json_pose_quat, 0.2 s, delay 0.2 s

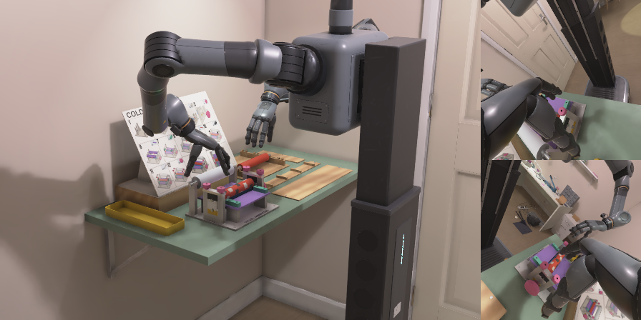R 414 -181 202, 3 15 -99, -24 96 13, 96, tips 17 -13 122, 29 106 123, 6 107 125, -18 107 121. L 400 142 185, 1 1 -100, 65 76 1, 96, tips 17 13 122, 29 -106 123, 6 -107 125, -18 -107 121. Base. Camera -739 1519 799, 56 -77 -31, -81 -59 0
{"right": {"position": [0.414, -0.181, 0.202], "rotation": [0.025, -0.120, 0.990, 0.070], "gripper": 0.096, "thumb": [0.017, -0.013, 0.122], "index": [0.029, 0.106, 0.123], "middle": [0.006, 0.107, 0.125], "ring": [-0.018, 0.107, 0.121]}, "left": {"position": [0.400, 0.142, 0.185], "rotation": [0.003, 0.349, 0.937, 0.004], "gripper": 0.096, "thumb": [0.017, 0.013, 0.122], "index": [0.029, -0.106, 0.123], "middle": [0.006, -0.107, 0.125], "ring": [-0.018, -0.107, 0.121]}, "base": [0.000, 0.000, 0.000]}

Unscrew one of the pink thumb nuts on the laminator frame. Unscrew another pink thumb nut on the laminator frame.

{"right": {"position": [0.407, -0.159, 0.183], "rotation": [0.028, -0.455, 0.890, 0.036], "index": [0.029, 0.106, 0.124]}, "left": {"position": [0.400, 0.142, 0.186], "rotation": [0.003, 0.348, 0.937, 0.004]}}
